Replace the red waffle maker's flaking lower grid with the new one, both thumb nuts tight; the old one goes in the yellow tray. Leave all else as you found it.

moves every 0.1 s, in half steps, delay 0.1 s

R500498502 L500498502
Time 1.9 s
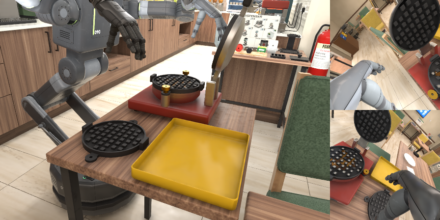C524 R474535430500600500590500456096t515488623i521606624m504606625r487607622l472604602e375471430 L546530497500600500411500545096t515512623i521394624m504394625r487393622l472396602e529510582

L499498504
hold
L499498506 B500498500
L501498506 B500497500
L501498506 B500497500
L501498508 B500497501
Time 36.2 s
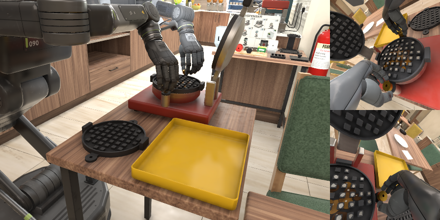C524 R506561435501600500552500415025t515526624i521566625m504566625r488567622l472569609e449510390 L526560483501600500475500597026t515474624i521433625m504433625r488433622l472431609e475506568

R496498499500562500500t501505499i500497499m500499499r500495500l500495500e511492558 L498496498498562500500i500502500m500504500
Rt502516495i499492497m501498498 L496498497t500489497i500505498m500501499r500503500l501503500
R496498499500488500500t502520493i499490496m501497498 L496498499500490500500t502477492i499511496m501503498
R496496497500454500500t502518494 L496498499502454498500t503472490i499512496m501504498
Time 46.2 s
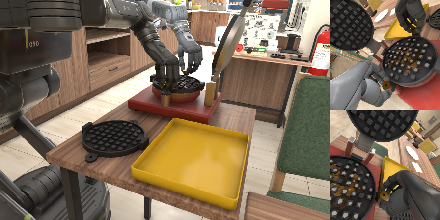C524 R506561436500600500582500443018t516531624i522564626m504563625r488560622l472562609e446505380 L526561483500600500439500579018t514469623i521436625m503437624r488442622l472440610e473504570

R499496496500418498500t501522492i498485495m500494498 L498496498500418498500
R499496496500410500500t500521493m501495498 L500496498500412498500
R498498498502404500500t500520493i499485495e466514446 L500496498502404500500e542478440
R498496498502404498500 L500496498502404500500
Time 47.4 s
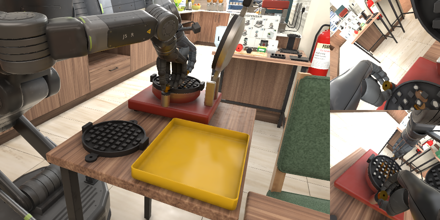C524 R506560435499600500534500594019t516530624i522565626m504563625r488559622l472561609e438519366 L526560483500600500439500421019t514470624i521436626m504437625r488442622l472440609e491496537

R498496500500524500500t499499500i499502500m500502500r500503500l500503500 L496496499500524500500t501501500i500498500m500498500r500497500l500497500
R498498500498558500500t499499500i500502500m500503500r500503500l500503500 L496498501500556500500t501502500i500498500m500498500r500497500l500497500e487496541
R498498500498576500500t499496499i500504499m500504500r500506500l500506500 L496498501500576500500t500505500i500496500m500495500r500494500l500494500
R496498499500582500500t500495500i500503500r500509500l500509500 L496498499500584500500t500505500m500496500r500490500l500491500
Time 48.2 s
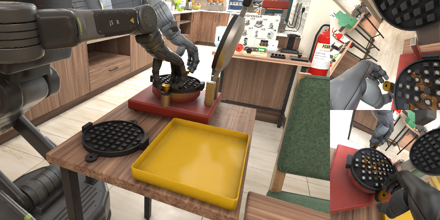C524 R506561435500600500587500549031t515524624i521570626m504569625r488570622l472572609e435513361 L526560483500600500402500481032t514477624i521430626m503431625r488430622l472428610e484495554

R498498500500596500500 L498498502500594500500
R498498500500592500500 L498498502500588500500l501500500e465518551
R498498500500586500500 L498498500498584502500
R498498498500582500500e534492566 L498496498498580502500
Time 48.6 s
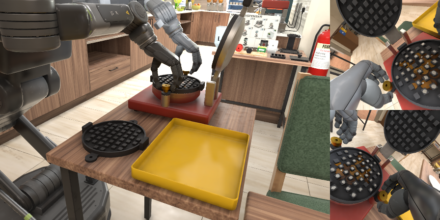C524 R506560435501600501599500483031t515524624i521570626m504570626r488570622l472572609e441511370 L526560483500600501411500546031t515476624i521430626m504430625r488430622l472428610e475500567

R498500498500580502500 L498496500498578500500
R496498499498578502500 L498496500498576500500
R496500501498578502500t500504501i500494500m500494500r500494500l500495500e527502573 L500498500500578500500t500496501i500506500m500504501r500505500l500504500
R496500501500580502500e522486575 L500498498500582500500
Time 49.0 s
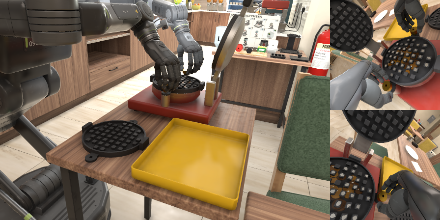C524 R506560435501600501573499431031t515524624i521570626m504570626r488570622l472572609e447511383 L526560483500600500451500587031t515476624i521430626m504430625r488430622l473428610e473503570

R496498499500582502500t500505500i500494500m500494500r500494500l500495500 L498498498500584500500t500496500i500507500m500505500r500505500l500505500
R496496499500572502500t500506500i500499500m500496500r500496500l500495500e513492567 L496496497498572500500t500494500i500502500m500506500r500505500l500505500
R496498499500558502500t501510497i500495498m500498498r500494500l500493500e509488556 L496496499498556500500t500491498i499506498m500502499r500506500l500507500
R496496499498524500500t503520493i499488496m500496497 L496496499500522500500t501480494i499512496m500504498
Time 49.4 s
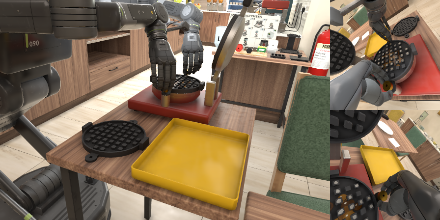C524 R506561435500600500524500403022t514528625i521565626m504563626r488563622l472566609e451509398 L526560483500600500506500600022t515473625i521435626m504436626r488436622l473434610e479506564

R496498497500482500500t503523491i499486495m501495497 L496498497502484500500t502472489i499516494m500505497
R496496497500448500500t503520494i499486496 L496496497500452498500i499517494m500506497
R497496495500430498500t502520493m501494498r500499500 L498496498500430498500t503472489i499518494m500508497r500502500l500502500e473480532
R498496498500420498500t502524491i499483494m500493498 L498496498500420500500
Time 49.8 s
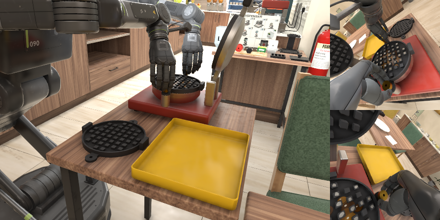C524 R506561436500600500529500404019t515530624i521565626m504563624r488559622l472561609e451507397 L526561484500600500501500600018t515469624i521436625m504437625r488441622l473439610e478506565

R498496498502420500500t502527490i499482494 L498496498500422500500
R498496498500424500500t502528489i499481493 L498496498500424500500t503475491i499517495m501507498
R498496498500424500500t502526490i499482494 L498496498500424500500t502479492i499515495m501506498e492478501
R498496498500424500500t502524491i500483494 L498496498500424500500t502481493i499513496m500505498
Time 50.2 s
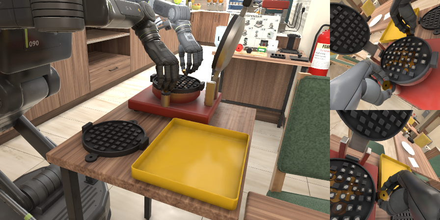C524 R506561435500600500576500435018t516530624i521565626m504562625r488558622l472560609e447505383 L526560483500600500447499585018t515470624i521436626m504437625r488442622l473441610e473502570

R498496498502422500500t501522492i500484495m501495498 L498496498500422498500t502483495i499511497m500504499
R498496498502420498500t501520493i499485495 L498496498500420498500t502484496e521482469
R498496498502412498500t501519494i499486496e465508442 L498496498500412500500t502485496
R498496498502404500500t501518494m500495498 L500496500500404500500i499510497
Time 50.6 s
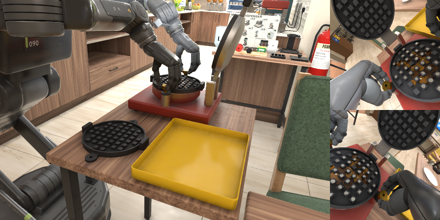C524 R506561435500600500599500486018t516530624i522565626m504562625r488558622l472560609e440506370 L526560483500600500410500544019t514470624i521436626m504437625r488442622l473441610e475498567

R498496500502404500500 L498496500502404500500t503487496i499509497m500503498
R498496500502412498500t500517495i498486496 L498496500502410500500t503488497i499508498m500503499e541478422
R498496500502416498500 L498496500502416500500t502489497m500502499
R498496500502418498500 L498496500502418500500t503486496i499509497m501503499e533486422
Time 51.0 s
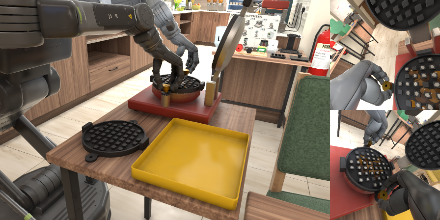C524 R506561435499600500586501550018t515530624i522565626m504563625r488558622l472560609e435509361 L526560483500600500402500478019t514471625i521436626m504437625r488442622l473441610e483493553

R498496500502418500500 L498496500502416500500t503485496
R498496500500420498500t501512496i500490497m501497499e521552532 L496496499502420502500t502489497i500507498m500502499e524496429
R498496500500430498500t500504499i500497499m500499500 L496496499502432502500t501496499i500502500m500501500
R498496500502448500500t500499500i500501500m500501500r500501500l500501500 L496496499502448502500t500501500i500499500m499500500r500499500l500499500
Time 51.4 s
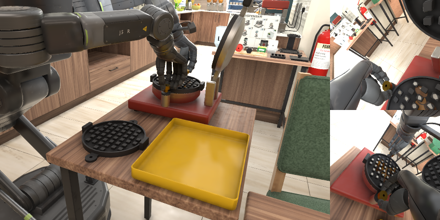C524 R506560435499600500544500590019t515530624i521565626m504563625r488558622l472560609e437518364 L526560483500600500431500428020t514471625i521436626m504437625r488442622l473441610e489491538

R496496499500470500500t500499500i500501500m500501500r500502500l500502500 L496496501500468500500t500502500i500499500m500499500r500498500l500498500
Rt500499500i500502500m500502500r500503500l500503500 Lt500502500i500498500m500498500r500497500l500497500
Rt500498500i500502500m500503500r500503500l500503500 L496498499t500502500i500498500m500497500r500497500l500497500
Rt500495500i500505500m500506500r500507500l500507500 Lt501505500i500494500m500494500r500493500l500493500
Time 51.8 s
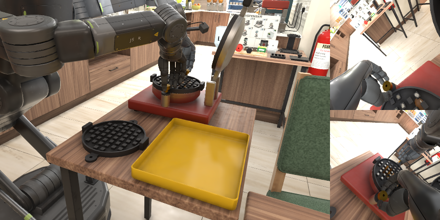C524 R506560435499600501520500598023t515527625i521567626m504564625r488560622l472562609e440521369 L526560483500600500451500413024t514473625i521434626m504435625r488440622l473439610e491492533

R498498500t500496500i500503500r500510500l500509500 Lt501503500i500496500m500496500r500490500l501491500
Rm500503500 Ll500492500
R500498500i500500499 Li500501499
hold
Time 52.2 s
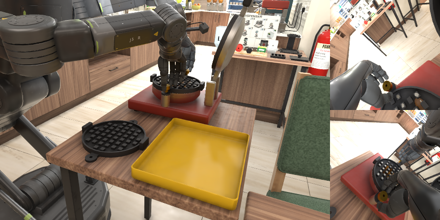C524 R506560435499600500520500598032t515523625i521571626m504570625r487569622l472571610e440521369 L526560483500600500451500413032t515477625i521429626m504430626r488431622l473430610e491492533

hold
R498498498t500501500 Lt500499500
hold
Ri500499500
R498498500500510500500 L498496500500510500500
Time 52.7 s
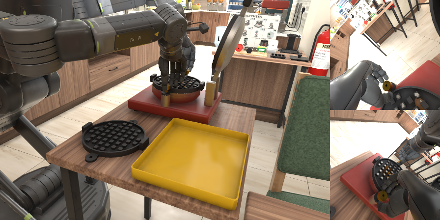C524 R506560435499600500520500598031t515524625i521570625m504570625r487571622l472572609e440521369 L526560483500600500451500413031t515476625i521430625m504430626r488430622l473428610e491492533

R498498500500528500500 L498496500500530500500
R496496499500550500500 L496496499500550500500e491494533
R496496499500570500500 L496496499500568500500
R496498499500580498500 L496498499500580500500
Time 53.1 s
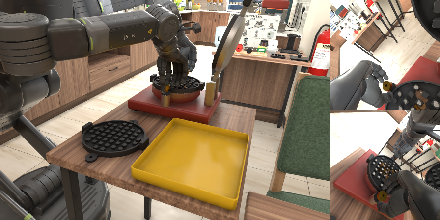C524 R506560435499600500545500589031t515524625i521569625m504570625r487571622l472572609e438519366 L526560483500600500430500429031t515476625i521430625m504430626r488430622l473428610e489491537

R498498500500584498500e490482484 L498498500500584500500e472504570
R498498500500584500500e497476495 L498498500500584500500
R498498500500586500500 L498498500500586500500
R498496500500592500500 L498496500498590500500
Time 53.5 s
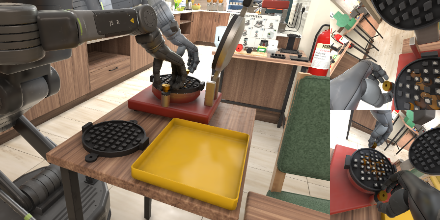C524 R506560435500600500588500547031t515524625i521569625m504570625r487571622l472572609e435514361 L526560483499600501402499483031t515476625i521430625m504430626r488430622l472428610e484492551

R498498502500596500500 L498498502498594500500e458528570
R498496500500594500500 L498496500498592498500
R498498500500586500500 L498496500498584500500
R498500498500580500500 L498500500500578502500
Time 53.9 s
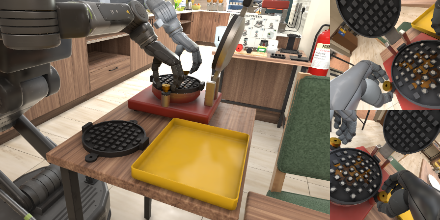C524 R506560435500600501599500490031t515524625i521569625m504570625r487571622l472572609e440510369 L526560483500600501409500541031t515476625i521430625m504430626r488430622l472428610e476497566

R498500498500578502500e534496566 L500498500500576500500
R496498499500576502500 L500496500498574500500
R496498499498576502500t500502500i500499500m500498500r500498500l500498500 L500496498498574500500t500497500i500501500m500502500r500502500l500501500e507526497
R496498501500578502500t500505500i500496500m500495500r500494500l500495500 L498496498498578500500t500494500i500504500m500506500r500505500l500505500e518542487
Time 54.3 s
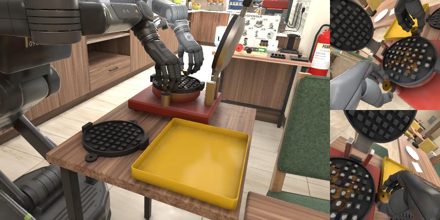C524 R506560435501600501574500432031t515524625i521569625m504570625r487571622l472572609e446510381 L526560483500600501450499587031t515476625i521430625m504430626r488430622l472428610e473501570

R496500501500582502500t500505500m500495500e522492577 L496498499500582500500i500504500r500505500
R496500499500580502500t500505500i500496500m500495500r500494500l501494500e518484576 L498498500500580500500t500499500i500504500m500506500r500505500l500505500
R498496498498568500500t500500499i500496500m500495500e512480565 L498494498498564500500i500505500r500504500l500504500e526516466
R496498497498546500500i500496500 L496498497500540500500t500493498i500503499m500502499r500505500l500505500
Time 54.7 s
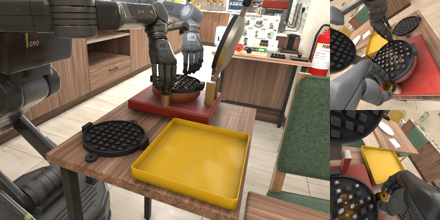C524 R506560435501600500525500403022t515528625i521565625m504564625r487564622l472566610e451509396 L526560483500600500504500600022t515473625i521434626m504437626r488436622l472434610e478506565

R496496499500506500500t501514497i500496499m501498499r500497500l500497500 L496498499500506500500t502480494i499508498m500504498
R496496499502468500500t503526492i499491497m501496498e496488477 L496496499500474500500t503470489i499512496m501506497
R496496499500438500500t504532488i499486495m501493497 L496496497500444498500t503469488i499514495m501507497
R498496498500422500500t503529488i499484494m500492496 L496496497502426498500t503470488i499516495m501509497r500502500l500501500e473484532
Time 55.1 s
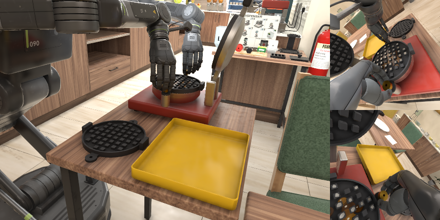C524 R506560436500600500528500404019t516531624i521565625m504564626r488560622l473562609e451507398 L526560484500600500501500600018t515469624i521435625m504437625r488440622l472438610e479508564

R499496496500416500500t502529489i499483494m500490496r500498500l500498500 L496496497500418500500m500509496
R499496496500418498500t502528489 L499496496500420500500t503472489r500501500
R499496496500422498500t501527490i499484495m501491497 L498498498500424500500t504474490i499514495e491486509
R501496496502422500500t501524491i500485495m501492497 L498498498500422498500t503476491m501508497
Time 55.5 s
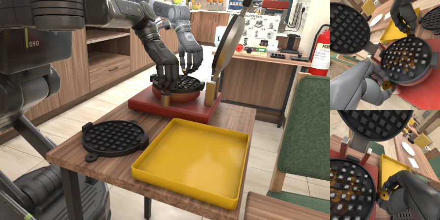C524 R506560436501600500577499436018t516531624i521565625m503563625r488559622l473560609e447504385 L526560483500600500447499585018t514469624i521435625m503437625r488441622l472439610e474505570

R501496496500420500500t500522492i500487496m501493497 L498496498500420498500t503478492i499512496m501507497e508478487
R501496496500418498500t500520493i499488496 L498496498500418500500t503479493i499511497m501507498
R501496496502414498500t500519494i499489497m501494498 L500496498500414500500
R501496496502406500500t499518494i499490497e466512446 L500496498502406498500t503480493e540478444
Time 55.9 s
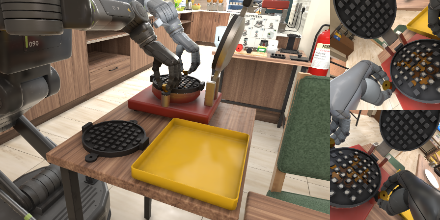C524 R506560435500600500599500489018t516530624i521564625m504563625r488558622l473560609e441505371 L526560483499600500409500541018t514469624i521435625m504437625r488441622l472439610e475501568

R500496498502404498500 L500496498502404498500t503481494
R500496498502408498500 L500496498502408498500i499511497m501506497e545476422
R500496498502414498500 L500496498502414500500t503482494i499510497
R500496498502416498500 L500496500502418500500
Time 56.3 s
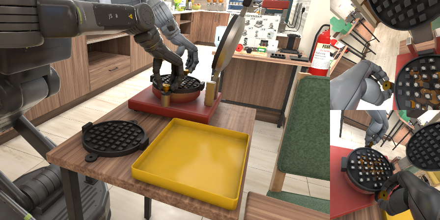C524 R506560435499600500585501553018t516530624i521565625m504563626r488558622l473560609e435509362 L526560483500600500403500475019t515470624i521435625m504437625r488441622l472439610e483497555

R500496498502418498500t500519494i499489497 L498496500502418500500t503480494m500506498e530494428
R500496500502418498500t499518495e518548529 L498496500502418500500i500510497
R500496500502428498500t500508498i500495499m500497499 L498496500502428500500t501491498i500505499m500503499e520496436
R500498500502442498500t500500499i501500500m500501500 L498498500502442500500t500501500i499500500m501500500e513486447
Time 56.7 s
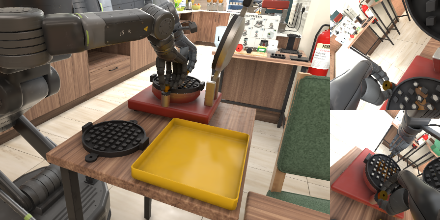C524 R506560435499600500542500591019t516530625i521565626m504563626r488558622l473560609e437516364 L526560483500600500433500426019t515470624i521435625m504437625r488441622l472439610e490496541

R500496500500474498500t500499500i500501500r500501500l500501500 L498496500500476500500t500501500i499499500m501499500r500499500l500499500e502480474
R498496500500516500500t499499500i500502500m500502500r500502500l500502500 L498496500500518500500t500502500i500498500m500498500r500498500l500498500
R498498500500552500500t499499500i499503500m500503500r500503500l500503500 L498496502500552500500t500502500i500498500m500498500r500497500l500497500
R498498500500572500500t499497500i500504500m500504500r500505500l500505500 L496498499502574500500t500503500i500496500m500496500r500495500l500495500
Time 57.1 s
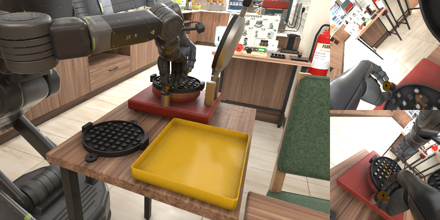C524 R506560435499600500536500593023t516528625i521567626m504565626r488560622l472562609e439519367 L526560483500600500438500422024t515473625i521433626m504435626r488440622l472437610e490493536

R498496500500582500500t499495500i500504500m500505500r500510500l500509500 L496498499500582500500t500505500i500497500m500496500r500490500l500491500
R496498501500584500500t499497500i500501500l500509500e488480484 L498498500500584500500t501503500i500499500l500492500
R498498502500586498500 L498498502500584500500
R498498500500588500500 L498498500500588500500
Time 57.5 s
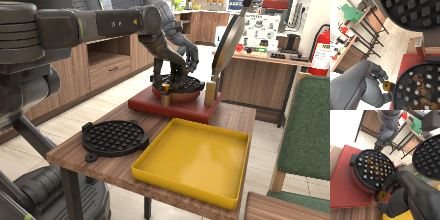C524 R506560435499600500581500558032t515524625i521570626m504570626r487569622l472571610e435514361 L526560483500600501405500470031t515477625i521430626m504431626r488430622l472428610e486494549

R498496500500594500500 L498496500498594500500e457522576
R498498500500598500500 L498496500498596500500t500499500
R498498500500592500500 L498498500498590500500
R498500500500586500500 L498500500500584500500
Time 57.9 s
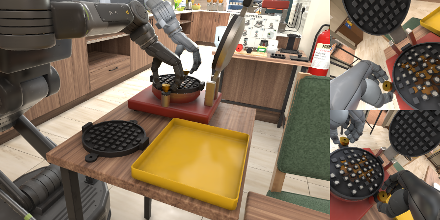C524 R506560435500600501600500494032t515523625i521570626m504570626r487570622l472572609e438510367 L526560483500600501407500537031t515476625i521430626m504431626r488430622l472428610e477499564

R500498498498582500500 L498498500500582500500
R498498498498580502500 L498496500498580500500e492506513
R496498499500578502500e531500570 L500496500498576500500
R496498499500578502500t500505500i500494500m500495500r500495500l500496500 L500496500498576500500t500495500i500505500m500505500r500504500l500504500
